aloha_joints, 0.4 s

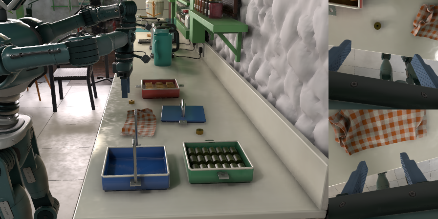R joints 98 15 -94 89 -82 89 -102, 455 -9 132, 0 -2 -100, -8 -100 2, 60. L joints 107 46 -91 97 -77 100 -132, 466 218 215, 1 1 -100, -7 -100 -1, 110. Torso joints 506. Base. Camera 526 -1328 534, 5 94 -34, 100 -6 0
[1.876, 0.800, -1.596, 1.699, -1.345, 1.741, -2.301, 1.00, 1.718, 0.257, -1.638, 1.549, -1.432, 1.559, -1.775, 0.55, 0.506, 0.000, 0.000, 0.000]

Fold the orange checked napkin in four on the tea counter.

[1.876, 0.799, -1.596, 1.699, -1.346, 1.741, -2.301, 1.00, 1.627, 0.233, -1.692, 1.448, -1.509, 1.485, -1.851, 0.55, 0.506, 0.000, 0.000, 0.000]
